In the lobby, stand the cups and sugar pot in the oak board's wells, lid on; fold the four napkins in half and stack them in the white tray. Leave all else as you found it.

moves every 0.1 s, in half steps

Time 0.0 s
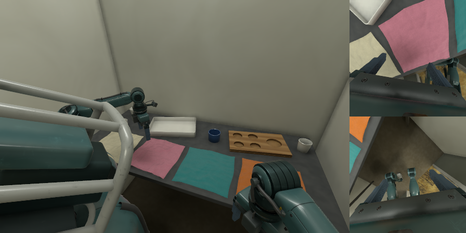C529 R541620304500600500546500411110e547578230 L451626433500600500547501412110e380583410

hold
L502500501
L506504501499496497500
L514510502495492491500e502514505
L527516503491486485500e504528511
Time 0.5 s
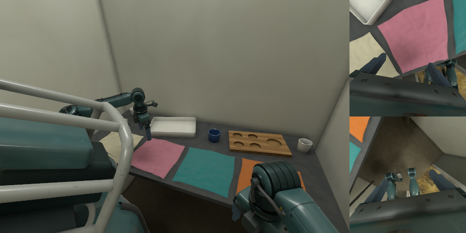C529 R541620304500600500546500411110e547578230 L452627433502600499550498413110e381585411

L541520505488482482500e509536515
L554524506485476478500e514542517
L568526504481472474500e520546520
L584526502478470471500e528554525
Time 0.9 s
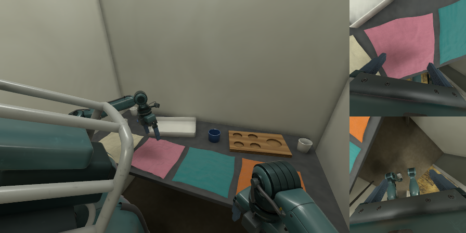C529 R541620304500600500546500411110e547578230 L463632434519598490562480424110e384593415

L599524497475468472500e539556526
L614518493471466472500e551556529
Re500502500 L628514486468466473500e565548526
L640506478467468475500e578538527
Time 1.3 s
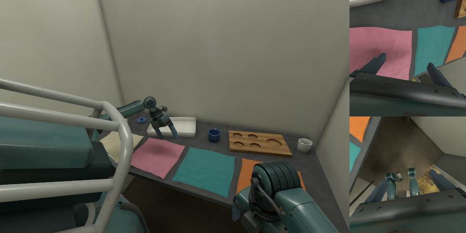C529 R541620304500600500546500411110e547578230 L487636433542588478571453448110e395605420

L651496470468474477500e594530526
L649496463474484484500e602520521
L644500456484498491500e614508515
L633504449497510497500e621494507
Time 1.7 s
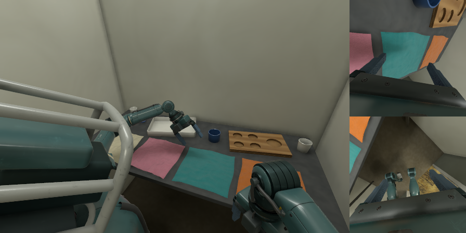C529 R541620304500600500546500411110e547578230 L518636425555577467570437467110e417610425

L624504445509516500500e623476499
L614498445519520502500e616462489
L604490447525520502500e613454482
Re498496499 L594484454529520504500e604446471
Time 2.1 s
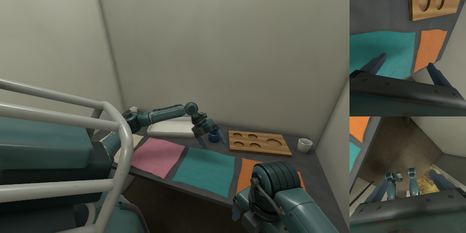C529 R541620304500600500546500411110e548578230 L543636413549581469565442451110e442603422

L583480464535520504500e592442464
L568478473540522504500e581438459
L554476482543526506500e572436455
L541476492544528508500e562442453
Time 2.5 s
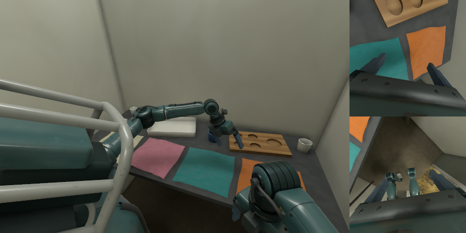C529 R541620304500600500546500411110e547578230 L558632407542590485557461428110e460590414

L531474498544528510500e549450454
L523474503542526509500e540458459
L515474505535522509500e531464463
L511476505527516508500e526472470
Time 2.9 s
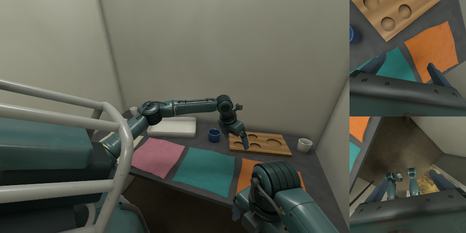C529 R541620304500600500546500411110e547578230 L563626407534594505543489410110e470581405

L509480504519512506500e517480477
L505486502514508504500
hold
hold
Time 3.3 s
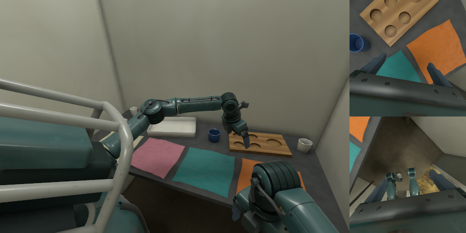C529 R541620304500600500546500411110e547577230 L564623408532594513537500407110e472578401

R499500502
R497502512501496498500
R493504525503492497496 L500500500
R487508549506486496500
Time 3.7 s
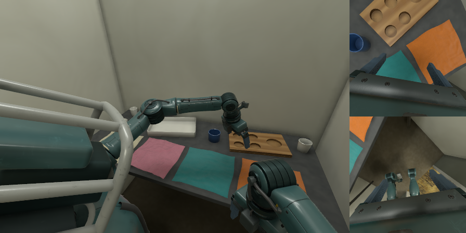C529 R540620307501600501549501413108e548577232 L564623408532594513538500407110e472578401

R483510569507480494495
R479512583508476492500
R478514586510474491497
R477514588512474492500
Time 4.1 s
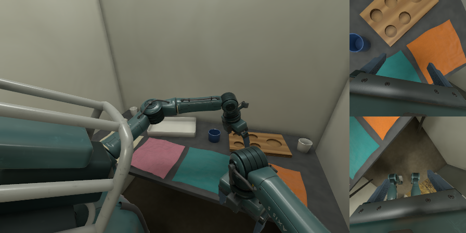C529 R536623323506600507562502422100e549578246 L564623408532594513538500407110e472578401

R479514589512474492496
R479514589510474491500
R477514588510474491497e487500569
R476512590510474491500
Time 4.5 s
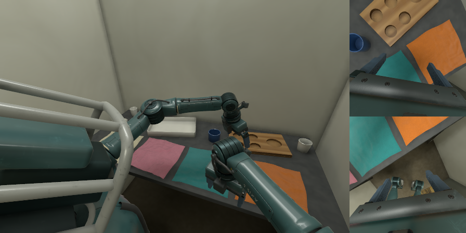C529 R532626342509598516576503436093e548579262 L564623408532594513538500407110e472578401

R477512588511474490496
R477514588511474490500
R477514588510474491500
R478512584509476493500
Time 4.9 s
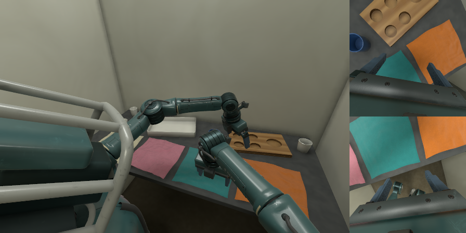C529 R527628361512596525588501452089e544580276 L564623408532594513538500407110e472578401

R480510576509478493496
R484508556509482495500
R491506535506488496500
R495502515
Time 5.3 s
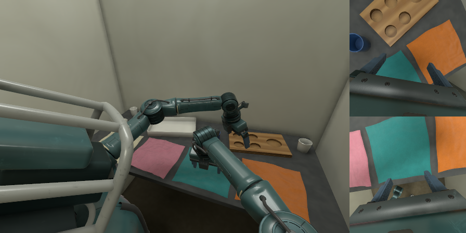C529 R524630374512594531593500464085e540583285 L564623408532594513538500407110e472578401

hold
R500500500
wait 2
B501502505
B504504515
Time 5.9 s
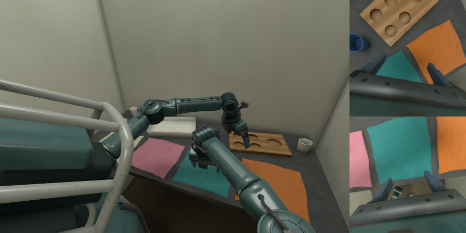C529 R523630374512594532593500464085e540583286 L564623408532594513538500407110e472578401

R499500502 B507508526
B509511536
B511514545
B513517555
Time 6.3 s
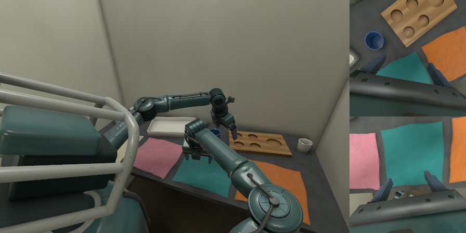C529 R516630388509594533597500474085e541583302 L552623426530594516547500412110e462578410

B515520562
B516522568
B517523574
B518524578
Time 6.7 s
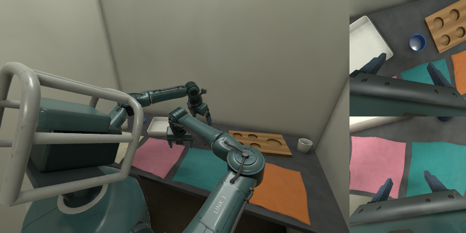C529 R496630413502594534600500493085e538583333 L525623457527594522564500423110e439578423

B518525581
B518526581
B518526581
B518525579
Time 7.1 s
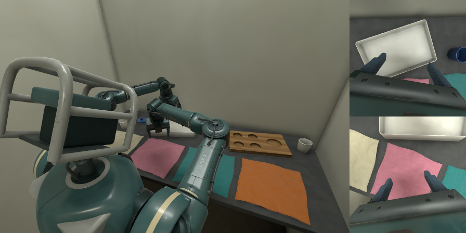C529 R466630437494594533598500517085e526583369 L484623487521594527580500440110e408578433

B518524576
B517522571
B515520566
B513518558
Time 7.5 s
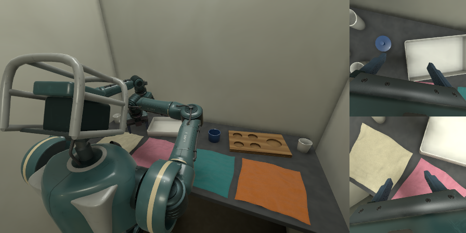C529 R440630450488594532593500536085e509583398 L447623503515594531590500456110e380578436

B512516549
B510513540
B508509530
B505505520
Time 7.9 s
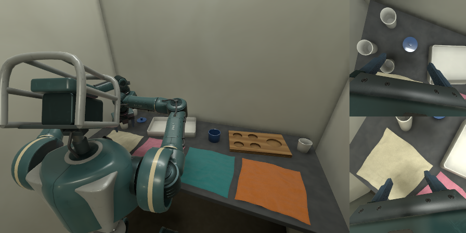C529 R417630457483594529587500549085e496583413 L417623510511594533595499470110e363578434

B502502510
hold
hold
hold
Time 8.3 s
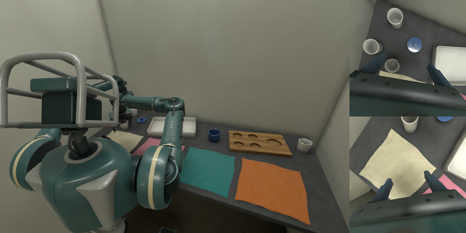C529 R415630457483594529586500551085e494583415 L414623510510594533596500472110e361578434

hold
hold
B501500500
B504502500
B507503500
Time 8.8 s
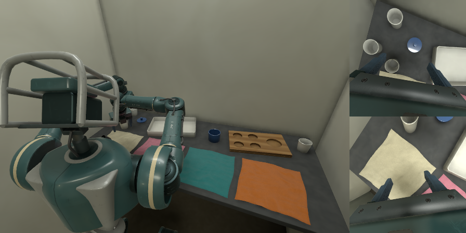C529 R415630458483594529586500551085e494583415 L414623511510594533596500472110e361578434

hold
hold
B501500500
B502501500
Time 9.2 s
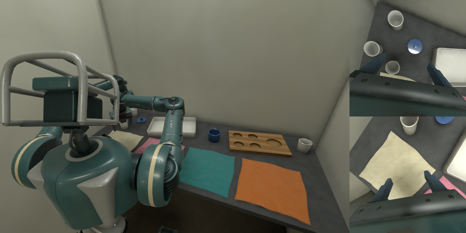C529 R414630459483594529586500551085e494583417 L413623512510594533596500472110e361578436

B503502501
B504502501
B505502500
B505502500
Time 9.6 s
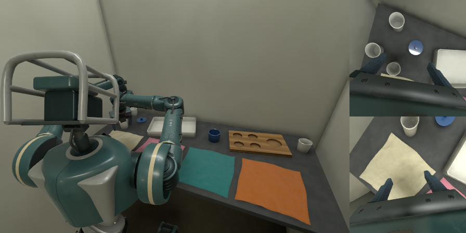C529 R414630461483594529586500551085e493583419 L412623514510594533596500472110e360578438

B506502500
B507503500
B507503500
B508504501
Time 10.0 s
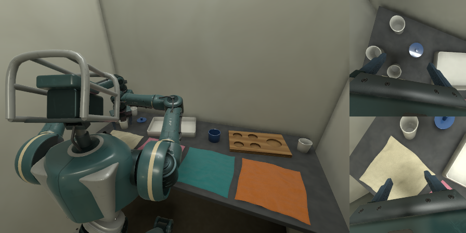C529 R413630464483594529586500551085e492583422 L412623517510594533596500472110e360578441

B508504501
B509504501
B510504500
B510504500
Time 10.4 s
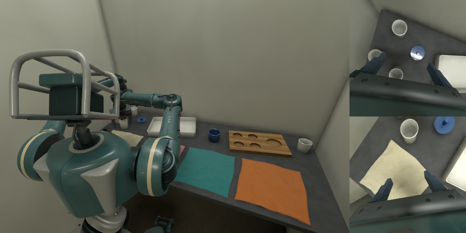C529 R412630468482594529586500551085e491583426 L410623521510594533596500472110e359578444

B510504500
B510504501
B510504501
B510504501
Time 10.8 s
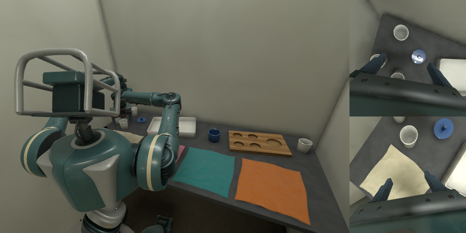C529 R411630473482594529586500551085e490583431 L409623526510594533596500472110e358578449

B510504500
B510504500
B510504500
B509504501
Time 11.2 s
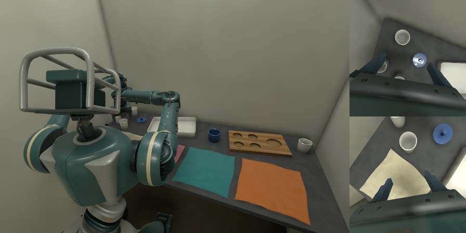C529 R410630477482594529586500551085e489583435 L408623530510594533596500472110e357578453

B509504501
B508504501
B508504500
B508503500
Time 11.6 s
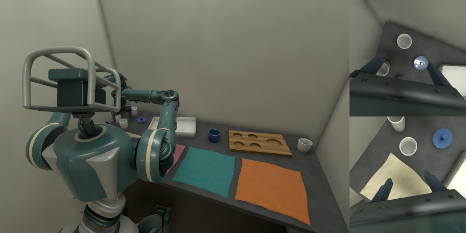C529 R408630481482594529586500551085e488583439 L407623534510594533596500473110e355578457

B507503500
B506502500
B505502500
B505502501
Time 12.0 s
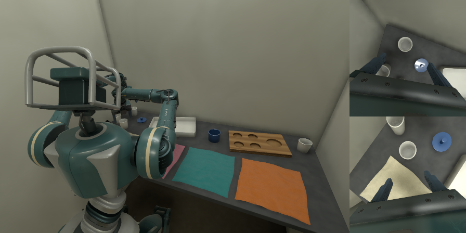C529 R408630484482594529586500551085e488583442 L406623537510594533596500473110e355578460

B504502501
hold
B502501500
hold
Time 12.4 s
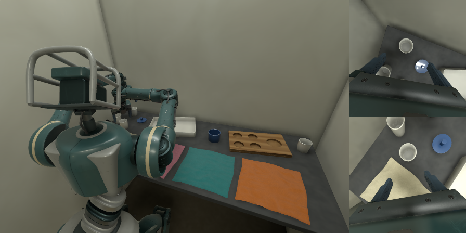C529 R407630485482594529586500552085e487583443 L406623538510594533596500473110e354578461

hold
hold
hold
hold
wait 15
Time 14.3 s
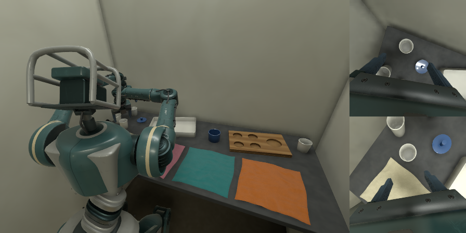C529 R407630485482594529586500552085e487583444 L405623538510594533596500473110e354578461

R496506509 L500502504
R490514522 L500504509502500501493
R482528540 L502506516503500499500
R478536556 L501508522503500499491
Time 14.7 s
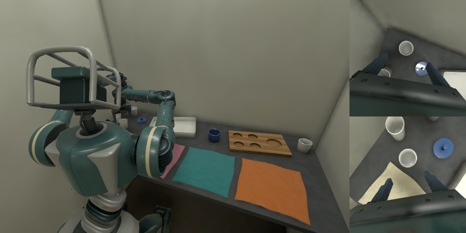C529 R405634492482594529586500552085e484585445 L406624541510593534596500473099e355579462

R474542559 L504510526503500499500
R477546553 L503510528504498500494
R481546540 L503510528504498500500
R486544527 L503510528505500498495
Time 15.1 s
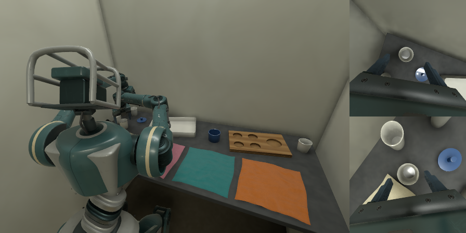C529 R400644502482594529586500552085e474592446 L406626546510593537596500474088e360581463

R490544518 L503510528505500498500
R493542512 L502510525
R494530508 L503506519503500499500
R498518505 L501504512
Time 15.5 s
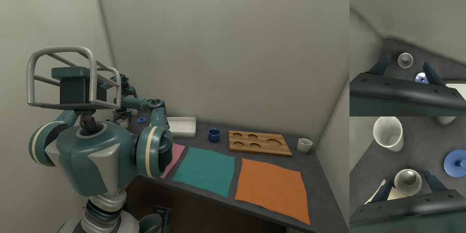C529 R399651505482594529586500552085e470597446 L407628551511592539596500474087e365584464

L499502506502500501500
hold
R500500500
hold
R499500502500500500497
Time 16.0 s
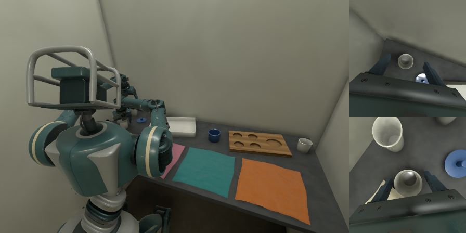C529 R399652505482594529586500552084e470598446 L407628552511591539596500474087e366585464

R498500504
R498500504500500500497
R498500504
R499500502500500500497
